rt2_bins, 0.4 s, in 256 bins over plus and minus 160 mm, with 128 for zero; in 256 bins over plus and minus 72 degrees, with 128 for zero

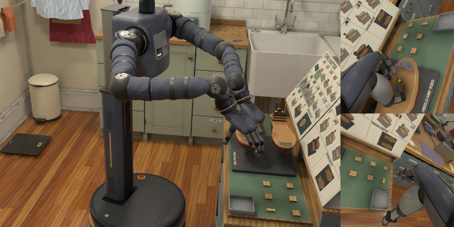R 633 -438 229, 0 0 -100, 100 -5 0, 96, tips 15 -12 123, 21 106 124, 4 106 125, -13 107 122, -28 104 102. L 606 -198 138, 0 0 -100, -92 38 0, 14, tips 17 -27 107, 17 -67 107, 6 -44 72, -10 -41 62, -22 -39 57. Base. Camera 877 -1618 923, -36 82 -44, 91 41 3

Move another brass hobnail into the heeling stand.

0 128 128 128 128 128 128 0 128 128 128 128 128 128 128 128 128 128 128 128 128 128 128 122 155 151 128 128 125 219 128 128 128 128 128 128 128 128 128 128 128 131 128 128 130 128 128 128
